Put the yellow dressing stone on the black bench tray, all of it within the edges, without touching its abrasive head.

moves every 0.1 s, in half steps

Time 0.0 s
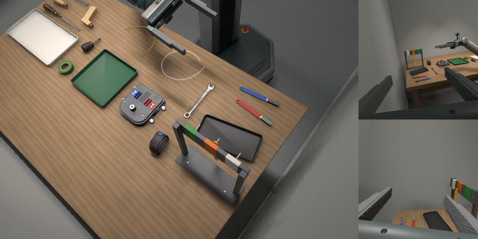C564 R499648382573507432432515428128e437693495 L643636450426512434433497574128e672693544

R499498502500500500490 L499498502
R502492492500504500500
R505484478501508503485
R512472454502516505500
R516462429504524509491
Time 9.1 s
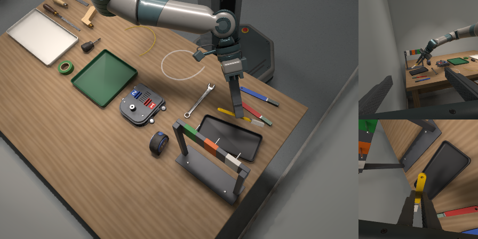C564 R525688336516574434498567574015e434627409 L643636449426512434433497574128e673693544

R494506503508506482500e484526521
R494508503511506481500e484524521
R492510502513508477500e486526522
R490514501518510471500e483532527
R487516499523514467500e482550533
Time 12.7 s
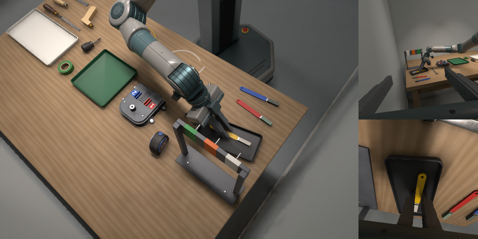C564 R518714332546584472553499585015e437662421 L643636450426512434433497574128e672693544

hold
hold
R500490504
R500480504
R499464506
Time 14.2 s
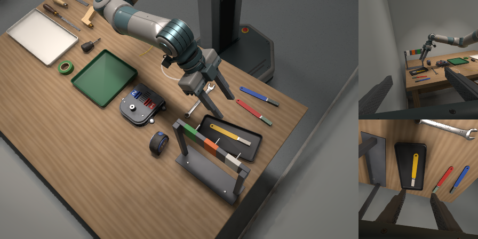C564 R515682340546584471553500585060e430649421 L643636450426512434433497574128e672693544

hold
hold
hold
hold
hold
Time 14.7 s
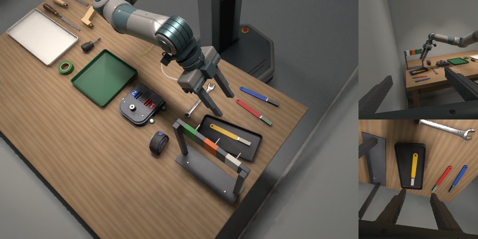C564 R514681341546584472553500585060e429648421 L643636449426512434433497574128e672693544

hold
hold
hold
hold
hold
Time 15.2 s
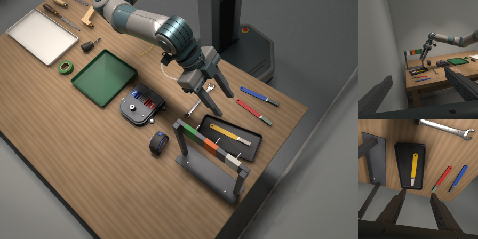C564 R514681341546584472553500585060e429648421 L643636449426512434433497574128e672693544

done
